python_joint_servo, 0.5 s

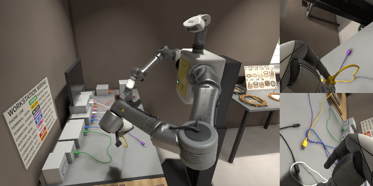R joints 16 88 -46 129 72 -23 -44, 495 -360 152, 42 -7 -91, 16 99 0, 19, tips 15 26 134, 16 76 135, 7 47 80, -11 44 71. L joints 37 76 -43 120 123 -64 -116, 483 246 217, 34 -44 -83, 79 61 0, 5, tips 16 -36 134, 17 -65 136, 7 -49 68, -11 -47 60. Torso joints 788. Base. Camera 403 925 776, -2 -91 -42, -100 2 1
right.servo_j([0.271, 1.529, -0.808, 2.245, 1.256, -0.409, -0.760])
right.gripper.move(0.019)
right.move_thumb(0.015, 0.026, 0.134)
right.move_index(0.016, 0.076, 0.135)
right.move_middle(0.007, 0.047, 0.080)
right.move_ring(-0.011, 0.044, 0.071)
left.servo_j([0.650, 1.330, -0.756, 2.096, 2.149, -1.120, -2.031])
left.gripper.move(0.005)
left.move_thumb(0.016, -0.036, 0.134)
left.move_index(0.017, -0.065, 0.136)
left.move_middle(0.007, -0.049, 0.068)
left.move_ring(-0.011, -0.047, 0.060)
torso.move(0.788)
base.move(0.000, 0.000, 0.000)

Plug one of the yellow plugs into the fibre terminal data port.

right.servo_j([0.272, 1.529, -0.808, 2.245, 1.257, -0.411, -0.759])
right.move_thumb(0.014, 0.027, 0.134)
right.move_index(0.016, 0.075, 0.135)
left.servo_j([0.531, 1.595, -0.624, 1.944, 2.406, -1.162, -2.203])
left.gripper.move(0.000)
left.move_thumb(0.021, -0.060, 0.125)
left.move_index(0.021, -0.042, 0.126)
left.move_middle(0.007, -0.048, 0.068)
left.move_ring(-0.011, -0.046, 0.060)
